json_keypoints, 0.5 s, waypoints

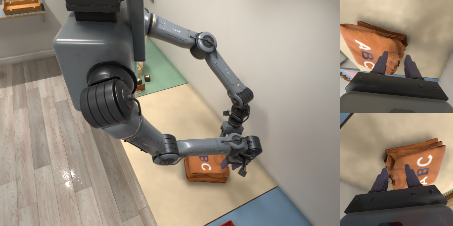R 500 -89 923, -20 16 -97, -98 1 21, 46. L 513 41 923, -21 -25 -95, 98 -1 -21, 46. Base. Camera 153 -660 1861, 7 70 -71, 100 -5 5
{"right": {"points": [524.3, -107.6, 1039.0, 532.0, -88.9, 916.2, 467.4, -88.3, 930.0]}, "left": {"points": [537.5, 71.5, 1036.4, 545.0, 40.8, 916.0, 480.5, 41.4, 929.9]}, "base": [0.0, 0.0, 0.000]}

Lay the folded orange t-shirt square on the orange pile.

{"right": {"points": [523.0, -106.8, 1052.2, 534.5, -88.2, 929.3, 466.7, -87.5, 942.4]}, "left": {"points": [535.7, 71.8, 1050.8, 547.6, 40.6, 930.5, 479.8, 41.2, 943.4]}, "base": [0.1, 0.0, 0.000]}
